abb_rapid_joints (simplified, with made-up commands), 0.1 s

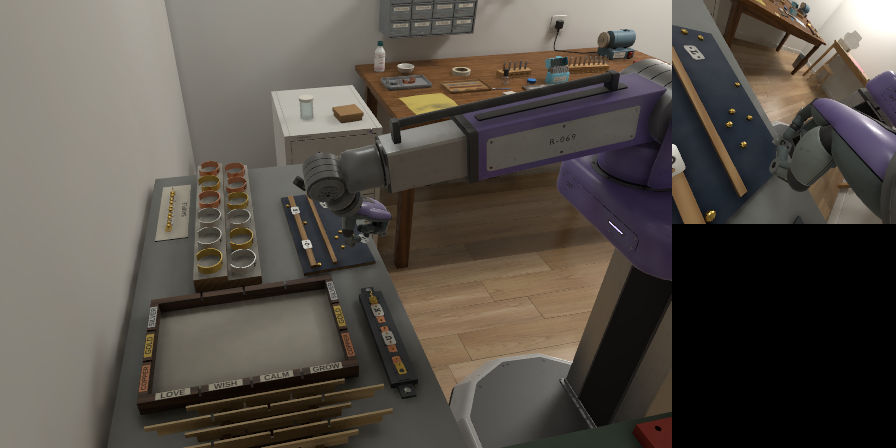R joints 0 81 116 -22 -112 144, 553 -77 40, -1 -1 -100, -83 -55 1, 0, tips 18 34 104, 19 61 104, 7 32 69, -8 29 64, -17 31 57. Torso joints 683. Base. Camera 727 741 652, -12 -82 -56, -99 15 -1
MoveAbsJ [0.2,80.9,115.6,-21.5,-112.2,143.6], v10, fine, tool0;
g_MoveTo 0.0;
Set_thumb [18.3,34.3,104.2];
Set_index [18.5,60.6,104.2];
Set_middle [6.7,32.4,69.4];
Set_ring [-7.6,28.7,64.5];
Set_little [-17.0,30.9,56.8];
Set_torso [683.5];
Set_base [0.0,0.0,0.0];

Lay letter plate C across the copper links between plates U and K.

MoveAbsJ [0.4,81.0,114.2,-21.5,-112.1,143.5], v60, fine, tool0;
g_MoveTo 0.1;
Set_thumb [18.4,37.8,101.4];
Set_index [19.2,54.6,101.2];
Set_middle [6.7,32.5,69.4];
Set_ring [-7.8,29.0,63.4];
Set_little [-16.6,31.0,57.5];
Set_base [-12.1,-12.2,0.0];
